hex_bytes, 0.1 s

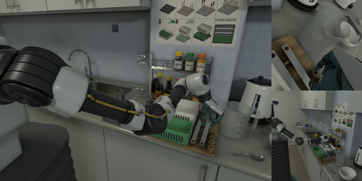R 335 453 681, -14 99 -2, 98 14 -11, 12, tips 15 28 124, 15 66 125, 6 43 74, -10 40 66, -21 39 60. Base. Camera 1376, 0 38 92, 100 1 0

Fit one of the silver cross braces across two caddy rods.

82D80683879B84196CDE4800800800800800800800800800800800800800800800800800800
